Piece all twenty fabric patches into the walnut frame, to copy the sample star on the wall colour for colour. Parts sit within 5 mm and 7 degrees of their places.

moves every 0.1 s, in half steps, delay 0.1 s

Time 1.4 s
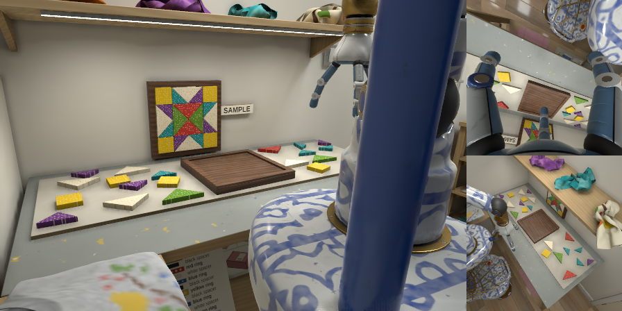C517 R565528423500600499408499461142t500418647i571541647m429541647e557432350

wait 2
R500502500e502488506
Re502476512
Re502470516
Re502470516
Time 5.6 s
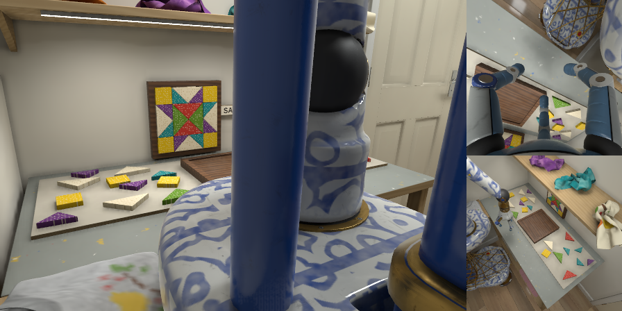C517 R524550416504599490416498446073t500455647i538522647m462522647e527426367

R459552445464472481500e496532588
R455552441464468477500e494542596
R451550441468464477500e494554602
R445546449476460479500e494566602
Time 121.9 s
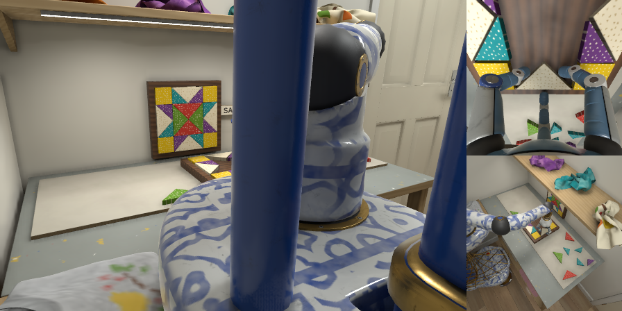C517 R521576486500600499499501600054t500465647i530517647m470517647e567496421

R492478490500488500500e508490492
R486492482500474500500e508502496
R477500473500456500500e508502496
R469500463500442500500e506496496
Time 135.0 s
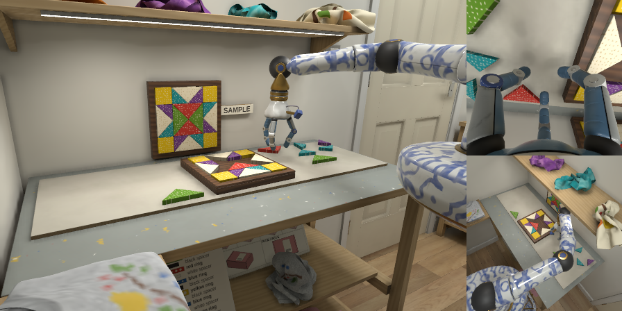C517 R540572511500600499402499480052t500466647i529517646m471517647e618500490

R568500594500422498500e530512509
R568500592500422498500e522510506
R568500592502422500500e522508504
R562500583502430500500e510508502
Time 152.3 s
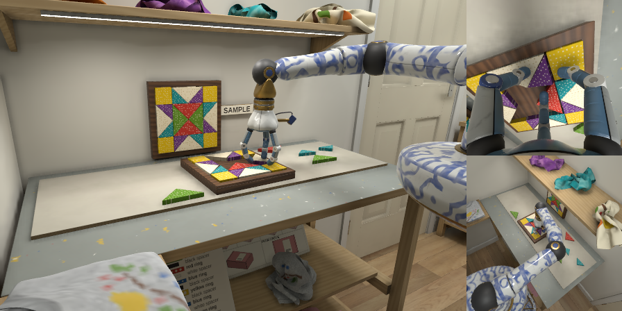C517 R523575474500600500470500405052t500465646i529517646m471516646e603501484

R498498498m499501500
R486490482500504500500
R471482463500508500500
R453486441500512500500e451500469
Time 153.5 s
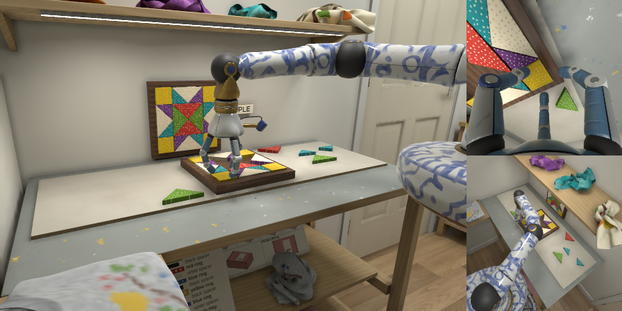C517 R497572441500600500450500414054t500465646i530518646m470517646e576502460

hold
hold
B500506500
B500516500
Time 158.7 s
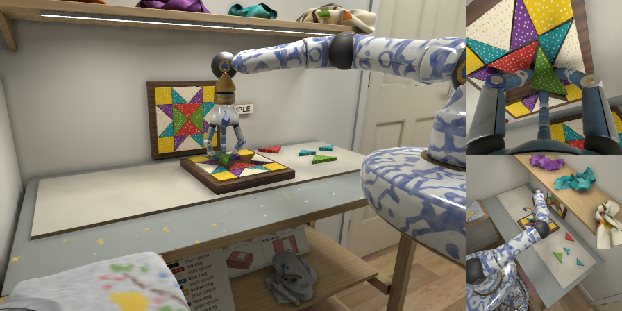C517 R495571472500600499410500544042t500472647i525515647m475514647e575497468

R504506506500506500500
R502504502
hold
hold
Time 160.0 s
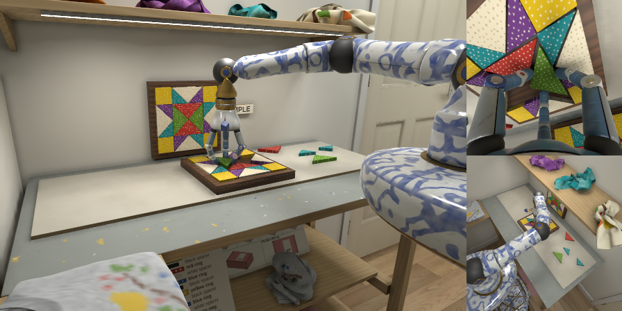C517 R495575472500600499413500548042t500472647i525515647m475514647e576500469

R506500486
R504500492
hold
hold
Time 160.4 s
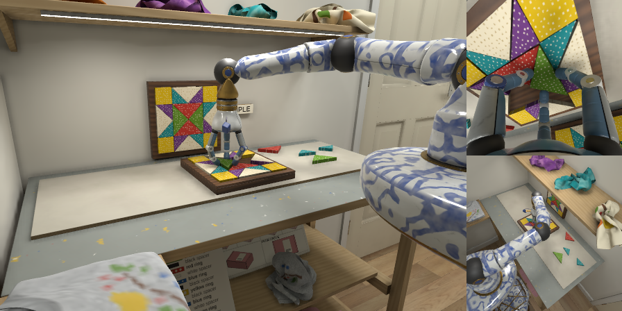C517 R496575470500600499413500548042t500472647i525515647m475514647e577499469

hold
Rt500502499i497498499m502498499
Rt500501500i499500500m501500500
Rt500499500i501501500m499501500
Rt500498500i502501500m499501500
Rt500497500i502501500m498501500
Rt500497500i503501500m498502500
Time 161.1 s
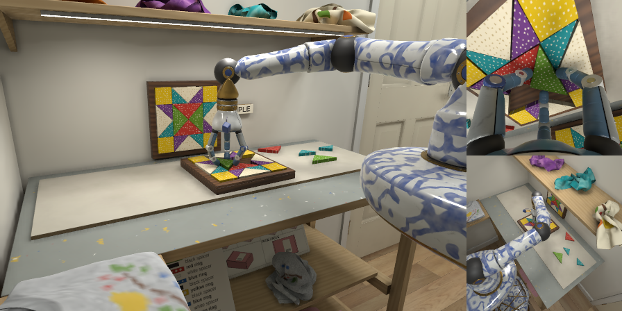C517 R496575470500600499412500548045t500470647i526515647m473515647e577499469

Ri503502500
Ri503502500m498501500
Ri503502500
hold
R508494506
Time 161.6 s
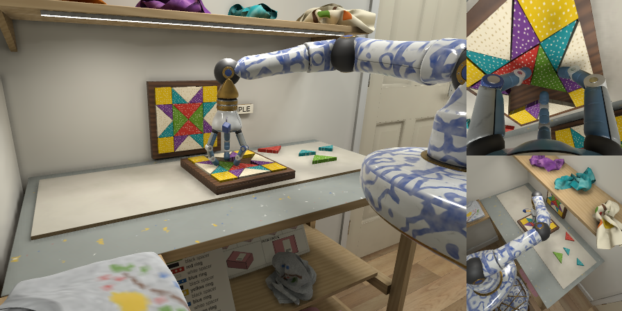C517 R496575470500600499412500548051t500467647i529517646m471517647e577499469

R524484517500496500500i501500500
R545482533500494500500t500499500i499499500
R565490547500492500500e563490525
R579498560500488500500i498499500e577496528
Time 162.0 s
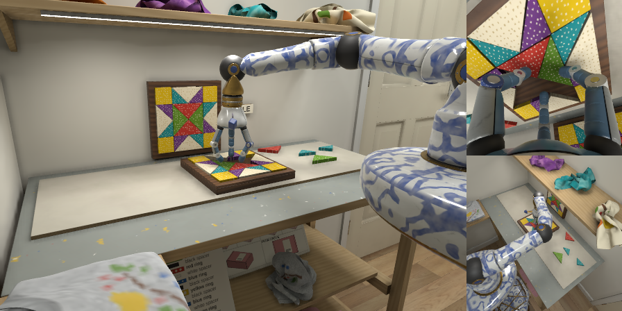C517 R502573474500600500411500546052t500467647i531518647m471517647e582496472

R591500568500486500500e585496526
R596498570500486500500e590496522
R596498570500486498500e586500516
R596500572500486498500e582498510
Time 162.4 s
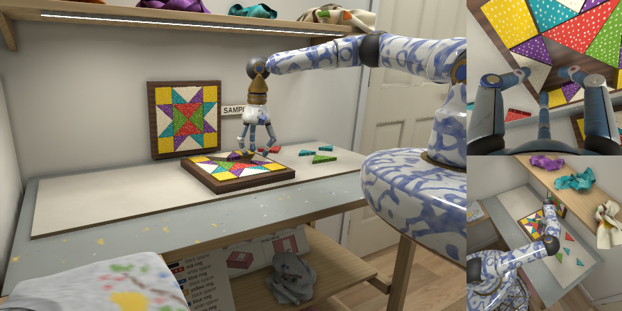C517 R521572488499600500407499537051t500466647i529517646m471517647e601495477

R596502572500486498500e578500506
R598500572500486498500e574500502
R596500572500486498500e570502498
R596498572500486498500e564504495
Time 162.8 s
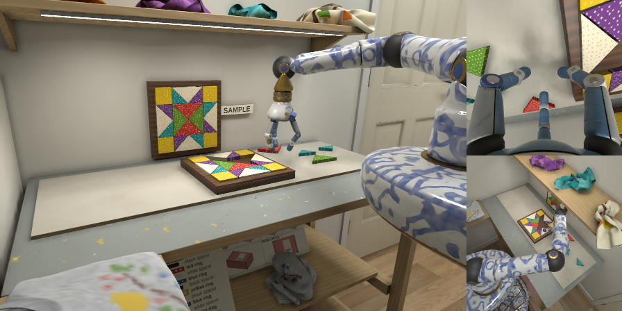C517 R542572504499600500404499527051t500466647i529517646m471517647e619496479

R596498572500486498500e558504493
R596500572500486500500e552506493
R596500572500486500500e546510493
R596500570502486498500e538508493
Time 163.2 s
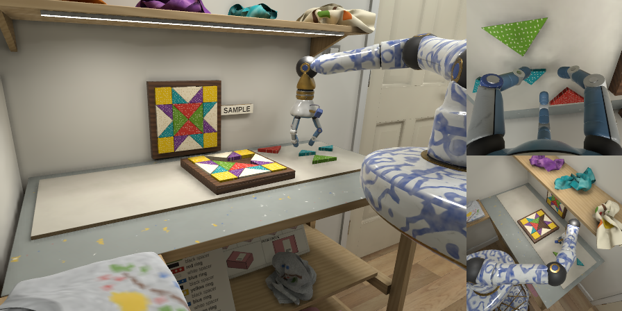C517 R563572520499600499401499516051t500466647i529517646m471517647e632497477

R596500570502486498500e532508493
R589500566500488498500e520508494
R577502556500490498500e510508498
R553506539502492498500e508512498
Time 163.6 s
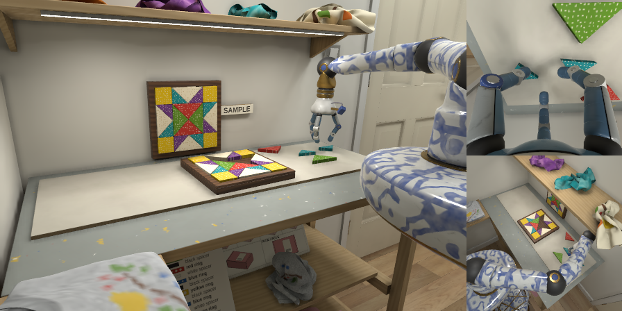C517 R584572535499600499400499506051t500466647i529517646m471517647e639499476

R532508523502494500500e504506500
R514506510e502504500
R504502504
R500502502
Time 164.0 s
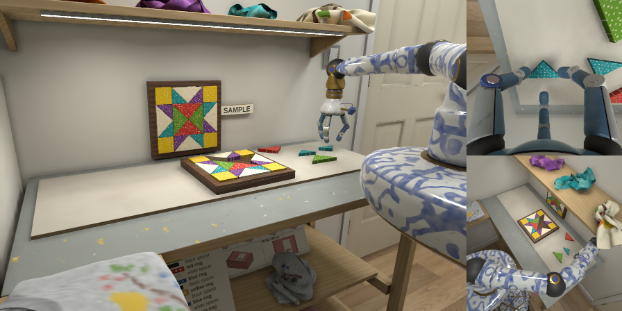C517 R592574541499600499400499501051t500466647i529517646m471517647e640501476

hold
hold
hold
hold
R500520500500498500500t500503500i498499500m503499500
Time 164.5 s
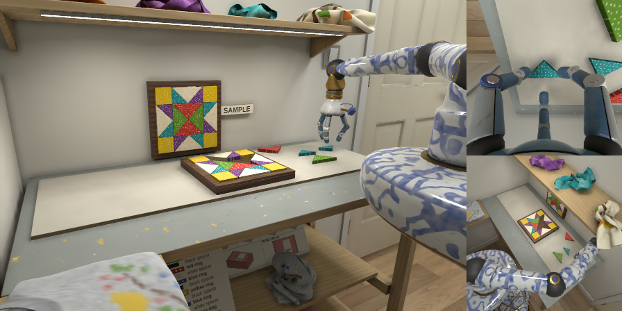C517 R592574541499600500400499501051t500466647i529517646m471517647e640501476

R500538500500496500500t500506500i496498500m505497500
R498538500500496500500i496498500
R498526498t500501500i499499500m502499500
R500514500t500504499i495497499m506497498
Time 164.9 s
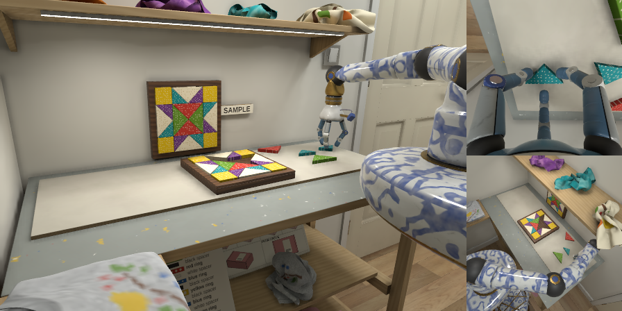C517 R592580541499600499400499499043t500471647i526515646m474515647e639504476

Rt500501500i498499500m501500500
hold
hold
Rt500503500i498499500m502499500
Rt500508500i493496500m507496500
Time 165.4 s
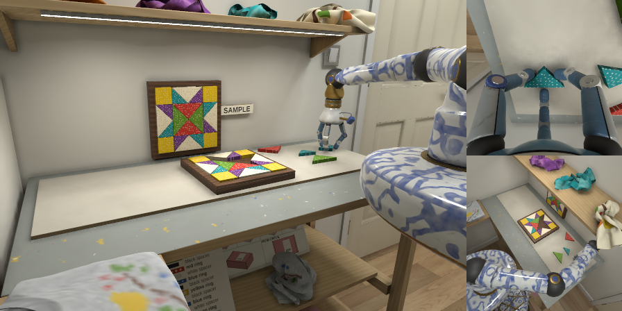C517 R592582541499600500400499499039t500473647i524514646m476514647e639505476

Rt500507500i495497500m505497500
Rt500504498i496497498m505497498
R500496498t500502498i496498498m504497498
R500482500
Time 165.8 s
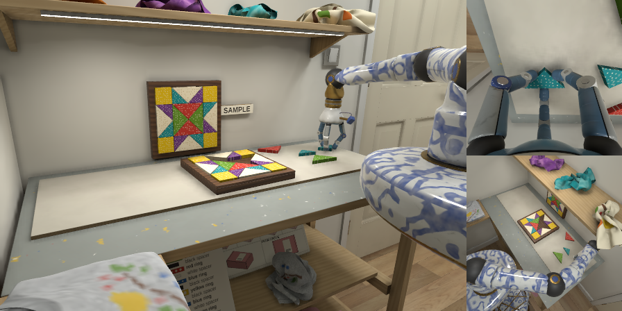C517 R592582541499600500400499499030t500478647i520512647m480512647e639505476

R496466498i497499499
R480456490500504498500m504498498e498480498
R462454479500508498500
R441466469500512500500
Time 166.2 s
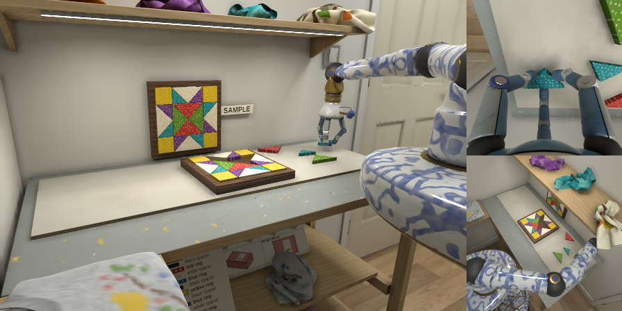C517 R590576540500600500400500500029t500478646i520511646m480511646e639502476

R421482458500516500500
R405494450498520500500e462494507
R395498444498522500500e452498509
R393500444500524502500e446494509
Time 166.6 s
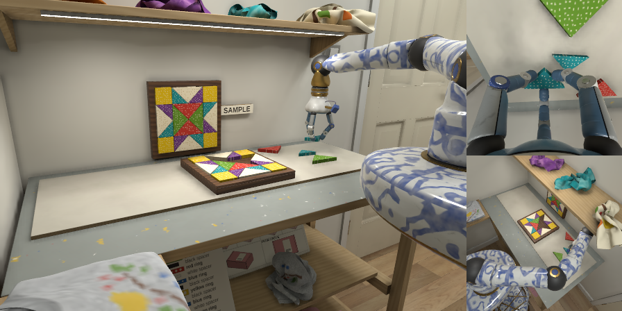C517 R574571532500600500401500512029t500478646i520511646m480511646e633498477

R391500442500524502500e442498507
R391500442500522502500e434502507
R391498442500522500500e426498502
R391498442500522500500e422500498
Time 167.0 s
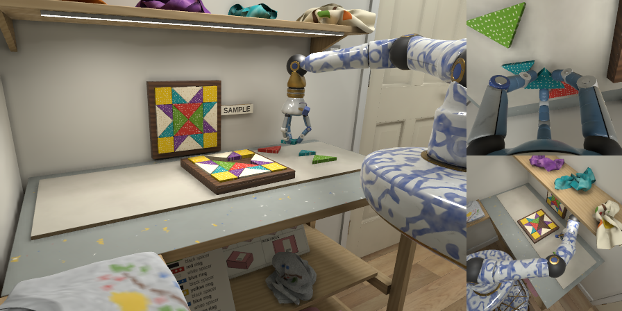C517 R550571519500600500404500529029t500478646i520511646m480511646e620497479

R393500442500522502500
R393500442500522502500
R393498444500522502500e414504484
R393498444500524502500e408512480
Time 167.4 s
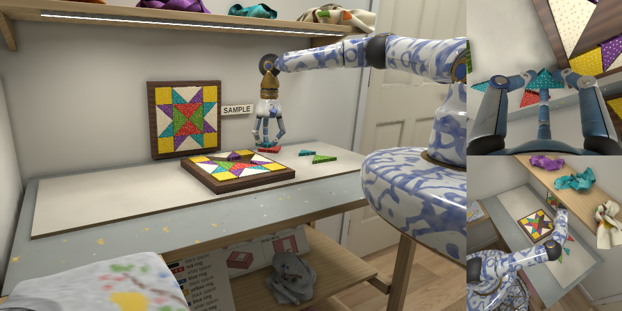C517 R527571506500600500411500545029t500478646i520511646m480511646e602496477

R393500442500524502500e407510472
R393500442500522502500e403512464
R395500444500520502500
R409500450502518500500
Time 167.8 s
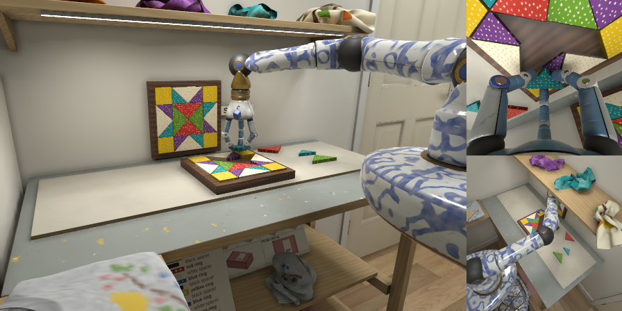C517 R503571493500600499420501560029t500478646i520511646m480511646e581499471

R427502460502516500500
R453504475502510502500
R474506487500506502500
R490504496500502502500
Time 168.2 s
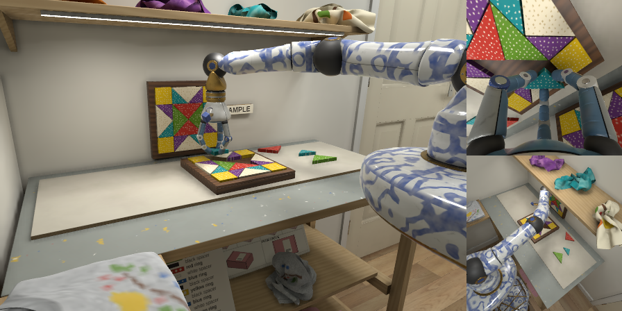C517 R487572485501600499428501569029t500478646i520511646m480511646e564501461

R498504498
Ri497498499m503499499
hold
hold
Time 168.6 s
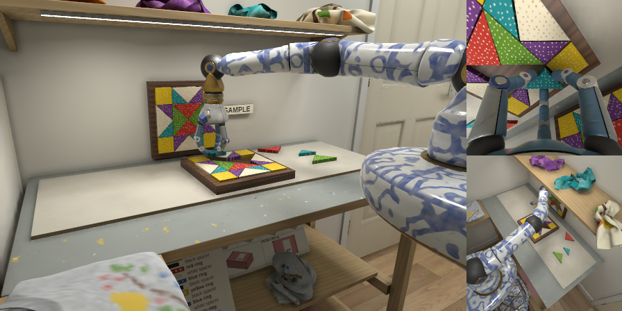C517 R486572484500600499429500570029t500478646i520511646m480511646e563502460

R500504500
R500510500500502500500
R500512500
R502510500
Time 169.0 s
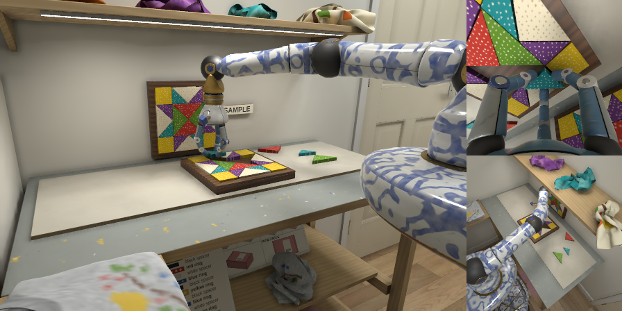C517 R486574484500600499429500570029t500478646i520511646m480511646e563502460

R504506498
R504502498
R502498498
hold
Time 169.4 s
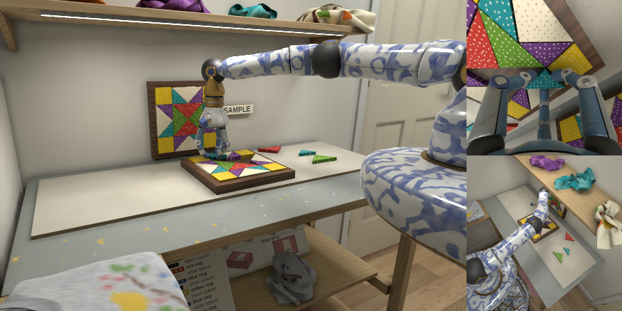C517 R486575484500600499429500571029t500478646i520511646m480511646e564503461

hold
hold
R500500500t500501500i498499500m502499500
Rt500499500i499500500m501500500
Ri501500500m499500500
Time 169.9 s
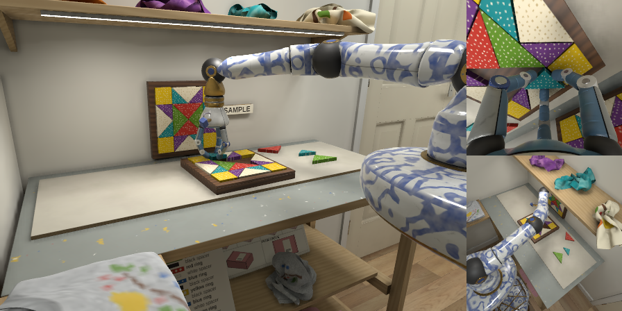C517 R486575483500600499429500571030t500478646i520511646m480512646e564502461

Rt500498500i502501500m499501500
Rt500498500i502501500m498501500
Rt500497500i503502500m497502500
Rt500491500i507505500m492504500
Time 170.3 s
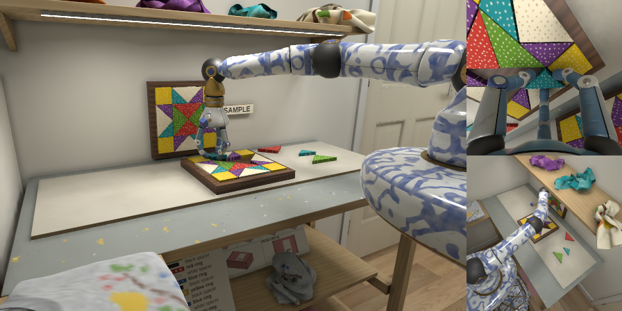C517 R486575483500600499429500571033t500476646i522512647m479512647e564502461

Rt500491500i508505500m492505500
hold
Rt500497500
hold
